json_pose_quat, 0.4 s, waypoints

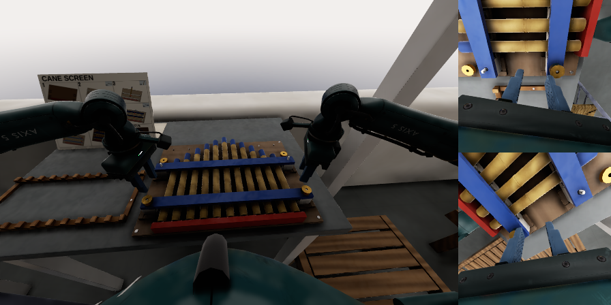R 387 -246 88, -1 1 -100, 92 -38 -1, 38. L 387 197 88, 0 0 -100, -97 24 0, 38. Base. Head -4 42. Camera 113 -6 426, 74 -6 -67, -8 -100 0
{"right": {"position": [0.387, -0.246, 0.088], "rotation": [0.007, -0.832, -0.555, 0.000], "gripper": 0.038}, "left": {"position": [0.387, 0.197, 0.088], "rotation": [0.003, 0.615, -0.788, 0.000], "gripper": 0.038}, "base": [0.000, 0.000, 0.000], "head": [-0.077, 0.732]}

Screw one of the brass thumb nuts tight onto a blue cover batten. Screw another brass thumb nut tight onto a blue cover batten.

{"right": {"position": [0.436, -0.250, 0.088], "rotation": [0.005, -0.675, -0.738, -0.003]}, "left": {"position": [0.436, 0.201, 0.088], "rotation": [0.000, 0.891, -0.455, -0.003]}}
